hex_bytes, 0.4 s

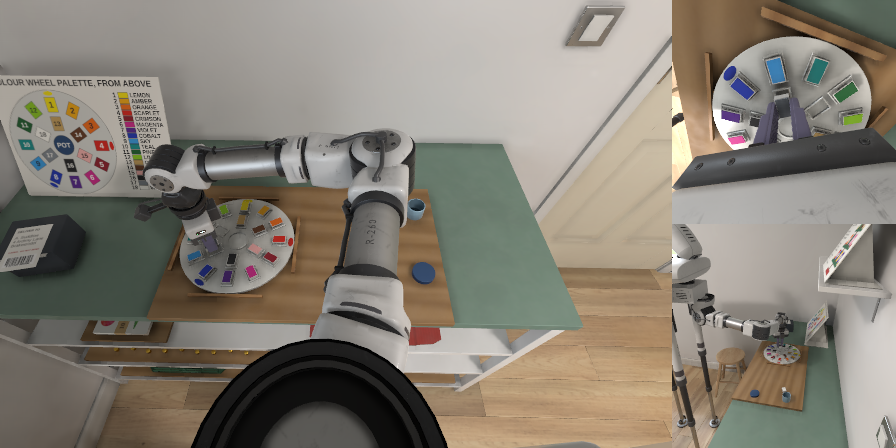R -285 606 405, 0 100 0, -48 0 88, 18. Base. Head -7 53. Camera 666, 0 80 60, 100 0 0

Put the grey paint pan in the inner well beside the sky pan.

8007F28917F980B7FAFFF800800800800800
